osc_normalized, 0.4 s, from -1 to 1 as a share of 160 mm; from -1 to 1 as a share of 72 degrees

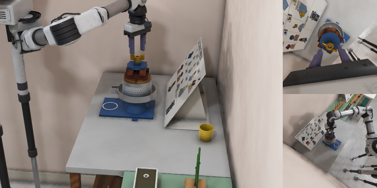R 695 65 294, 1 0 -100, -62 -79 -1, 50. Base. Camera 945 -1577 961, -12 88 -47, 99 15 2

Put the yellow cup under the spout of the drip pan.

[-0.001, 0.002, 0.026, 0.000, 0.000, 0.000, 0.10, 0.000, 0.000, 0.000]
